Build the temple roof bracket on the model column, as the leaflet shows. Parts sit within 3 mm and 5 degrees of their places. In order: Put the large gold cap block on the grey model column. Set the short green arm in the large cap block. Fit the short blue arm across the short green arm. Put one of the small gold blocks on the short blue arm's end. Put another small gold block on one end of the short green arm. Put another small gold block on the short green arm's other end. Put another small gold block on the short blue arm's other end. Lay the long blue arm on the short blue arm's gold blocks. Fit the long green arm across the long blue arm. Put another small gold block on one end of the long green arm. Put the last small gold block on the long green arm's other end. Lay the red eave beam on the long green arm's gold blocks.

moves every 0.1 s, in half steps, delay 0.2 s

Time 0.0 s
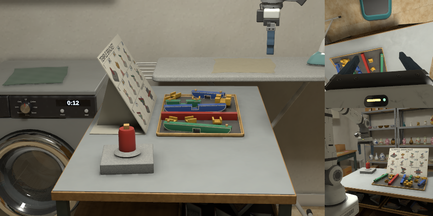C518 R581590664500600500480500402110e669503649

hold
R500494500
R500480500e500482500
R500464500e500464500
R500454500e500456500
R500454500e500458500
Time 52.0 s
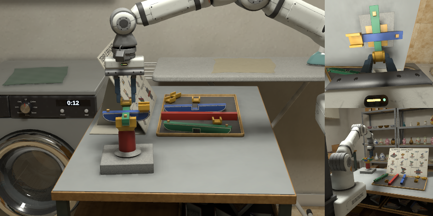C518 R470618628500600500400500498032e562543639

hold
R500500500
hold
R500500500501500499510
hold
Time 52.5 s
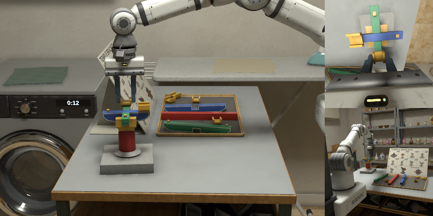C518 R471618628500600500400500498032e562543639

R500500500500500500500
hold
hold
hold
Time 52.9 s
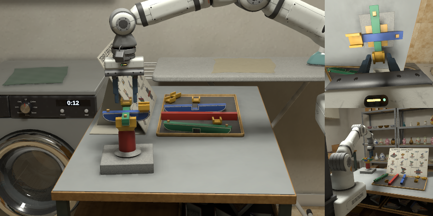C518 R470618628500600500400500498042e561543639

R501474499
R504448501
R513432512
R530438527
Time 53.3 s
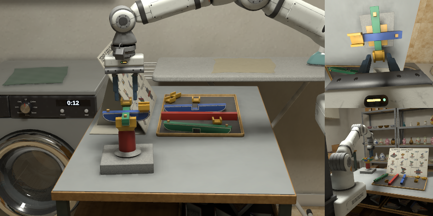C518 R470615628500600500400500498042e562542639

R552470547
R572504564500502500504
R579526571
R579534571
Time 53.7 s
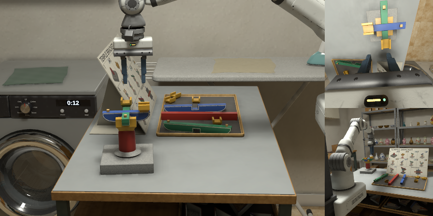C518 R479606636500600500400500498042e568531642

R577538569
R576540568
R576542568
R576544568501502499500
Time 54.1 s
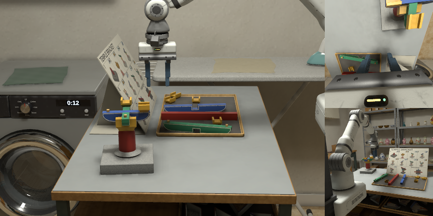C518 R496613651500600500400500498046e580518650

R574544567
R573544565
R573546565
R573548565
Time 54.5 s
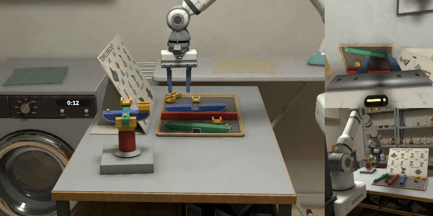C518 R512623665500600500400500499046e587511656

R573550565500502500500
R572548564
R567546560
R563546556
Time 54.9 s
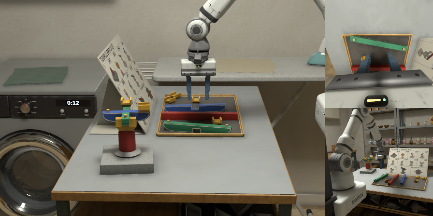C518 R528634679500600500400500500046e592509663

R552540547
R542534537
R527530524
R515528513
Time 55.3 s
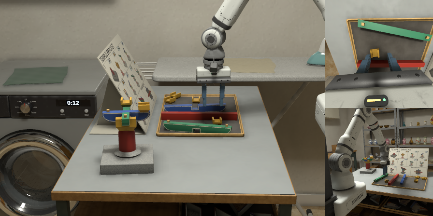C518 R541643690500600500400500500046e593510670

R506516505
R501504501
hold
hold
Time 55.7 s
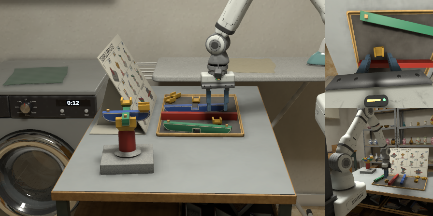C518 R544648693500600500400500500046e591512674

hold
hold
R500516500
R499534501499502499500
R499540501
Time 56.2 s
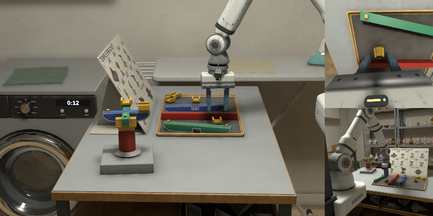C518 R544648693500600500400500500046e591512673

R500534500
R501524499
R501516499501500501480
R500508500
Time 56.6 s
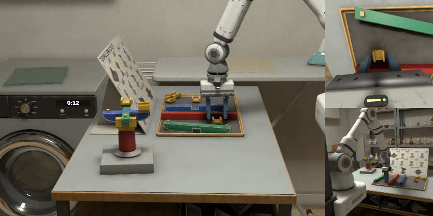C518 R544656693501600499400501501046e586516676

hold
R500500500
hold
hold
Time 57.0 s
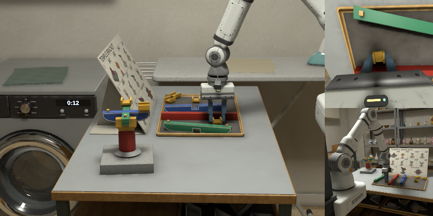C518 R544658693500600500400500501032e585517676

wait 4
R499502501
hold
hold
R500502500
hold
R500498500
R498480496
R492456491
R480442471
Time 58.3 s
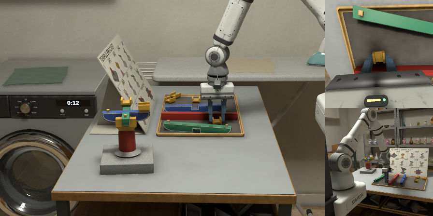C518 R543657693500600500400500501032e585517676

R463438454
R451440440499498499500
R448442435
R447446431
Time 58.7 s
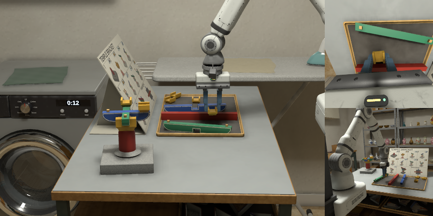C518 R538645686500600500400500501032e590512670

R445448429
R444450428
R444452428
R442454427
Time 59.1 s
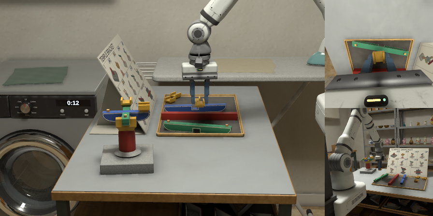C518 R525633671500600500400500500032e591509661

R441454425500498500500
R441456425
R441458425
R441460425
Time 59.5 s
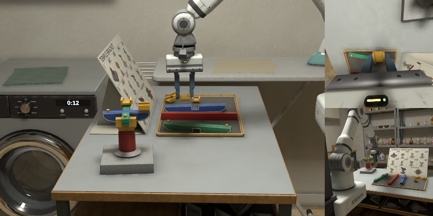C518 R513623655501600500400501499032e589510653

R442462424
R442464424499498501500
R439466424
R438468423
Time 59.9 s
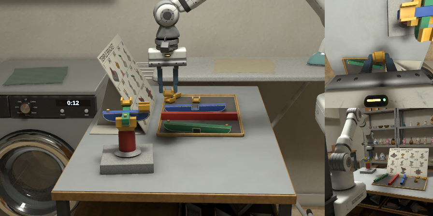C518 R500614638501600500400501499032e584514646

R439470421
R439474421
R438478423
R439490427500498500500
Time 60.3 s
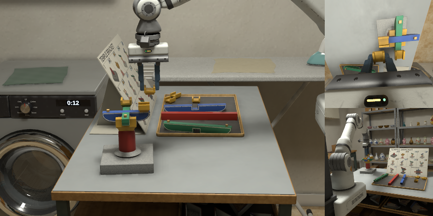C518 R486607622500600500400500499032e576523638

R445500432
R459514447
R471526463
R483530480
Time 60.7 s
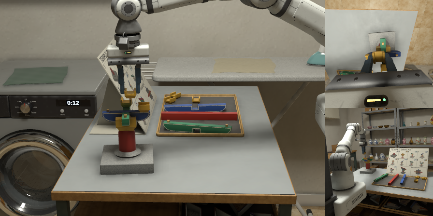C518 R474606607501600500400501498032e565540630

R494530492
hold
R501504501
hold
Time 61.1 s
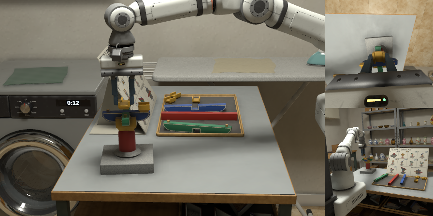C518 R471612603501600500400501498032e561550627

hold
R501508499499500501500
R503514497
R501518499
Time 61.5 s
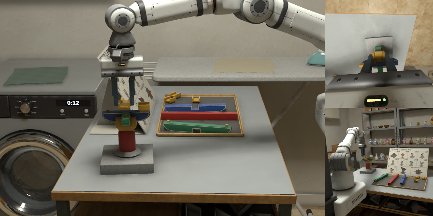C518 R471612603500600500400500498032e561550627

R500518500
R501516501
R501514501
R500510500
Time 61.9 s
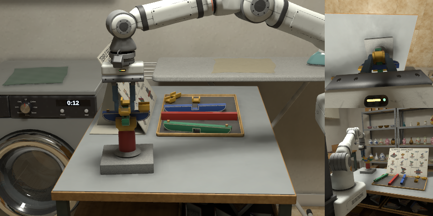C518 R471616603500600499400500498032e561549627

R500508500
hold
hold
R500502500500500500510
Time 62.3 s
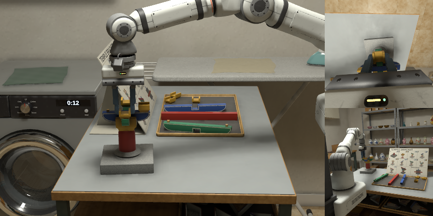C518 R471618603500600499400500498032e561549627

hold
hold
hold
hold
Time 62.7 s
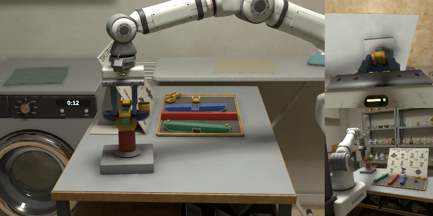C518 R471619603500600499400500498042e561549627

hold
R500474500
R503450505
R512440532500502500500
R522448560
R530470583503502500500
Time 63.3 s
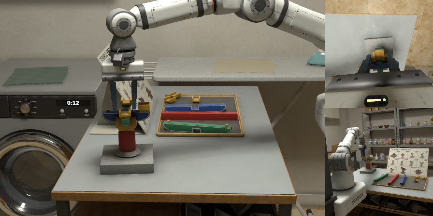C518 R471614603500600499400500498042e561548627

R536490597
R540504603503502500500
R538510604503502500504
R537514603504502498500
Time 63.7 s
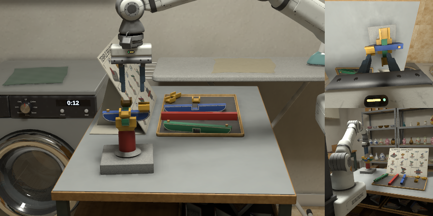C518 R477607619500600501400500499042e568533635

R538518601504502498500
R538520601503502500500
R538520601504502501500
R537522600
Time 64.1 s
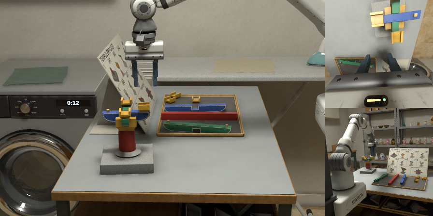C518 R486610642500600503400500501046e574523645

R537524600503502500500
R535526601503504500500
R537526600504502498500
R536526597504502498500
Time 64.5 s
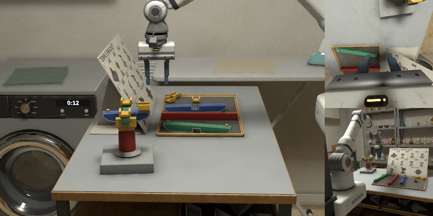C518 R494615663500600505400500502046e579518655

R535528599503502500500
R537528600503502500500
R537528600503502500500
R536530597504502501500
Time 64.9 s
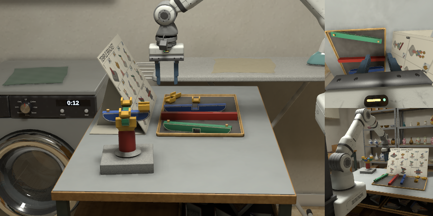C518 R502621685500600507400500504046e582517664

R536530597504502501500
R537530600504502498500
R535532599504502498500
R535534599503502500500
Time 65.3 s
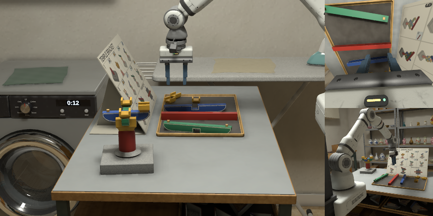C518 R510628706500600509400499505046e584518674

R536532597503502500500
R536532597503502500500
R535534596503502500500
R532534590503502500500
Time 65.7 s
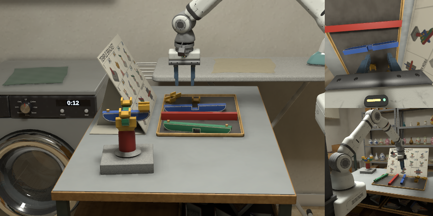C518 R519635728501599511400500507046e584522685

R530532583503502500500
R526528569503502500500
R522524557503502500500
R515524537
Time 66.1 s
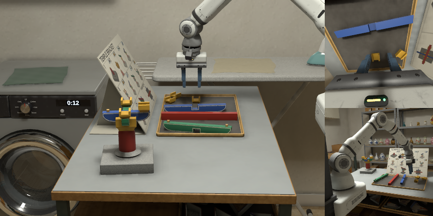C518 R526642747501599512400500508046e585528696

R508522521503500500500
R503512508
hold
R500500500
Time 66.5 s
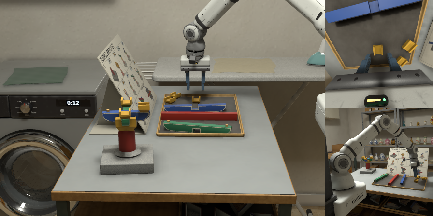C518 R530647756501599513400500509046e585532702

hold
R499502499
R501516499
R503532497
R504538498
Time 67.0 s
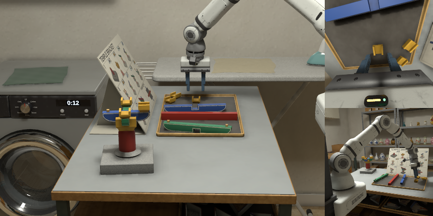C518 R529648757501599514400500509046e585532702

R501532499
R500522500499502501500
R500514500499502501480
R500508500500500500500
